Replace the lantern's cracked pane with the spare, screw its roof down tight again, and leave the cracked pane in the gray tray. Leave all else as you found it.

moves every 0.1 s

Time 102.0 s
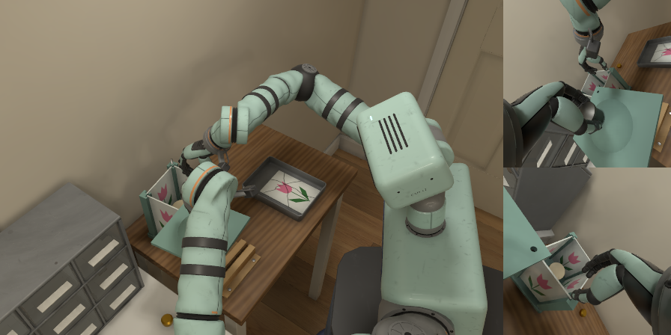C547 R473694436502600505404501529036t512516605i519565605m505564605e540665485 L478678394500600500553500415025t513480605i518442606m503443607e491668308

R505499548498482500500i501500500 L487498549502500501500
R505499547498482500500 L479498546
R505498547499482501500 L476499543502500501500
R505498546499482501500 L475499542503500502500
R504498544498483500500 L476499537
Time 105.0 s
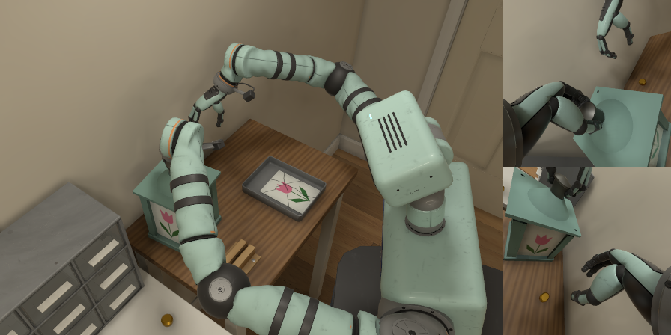C547 R476694477500600500403500476038t512514605i520565605m505565605e565675502 L460685430497600505554506416025t513481605i518442606m503443607e494671343

L501503498
L502503499
L502503499
L501503498
hold
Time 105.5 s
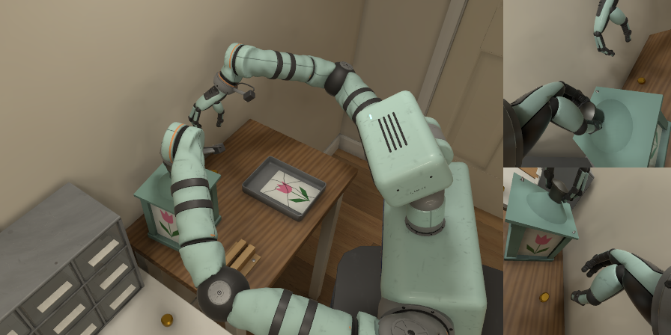C547 R476694477500600500403500476038t512514605i520565605m505565605e565675502 L460688430497600505554506416025t513481605i518442606m503443607e494672342

L501499498
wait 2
Lt500498500i500502500m500502500
Lt500499500i500501500m500501500
Lt500501500i500499500m500499500
R501497498 Lt500502500i500498500m500498500
Lt500502500i500497500m500497500
R501498499 Lt500503500i499497500m500497500
Lt500506499i500493499m500493499
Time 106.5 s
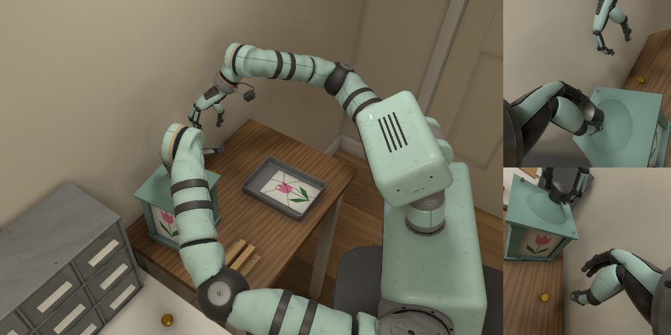C547 R476694477500600500403500476038t512514605i520565605m505565605e565675502 L460688430497600505554506416031t513483605i518439607m503440607e494673342

Lt500510499i501490499m501489499
Lt500507499m502491499
Li502495499
hold
Li501500500m501500500
hold
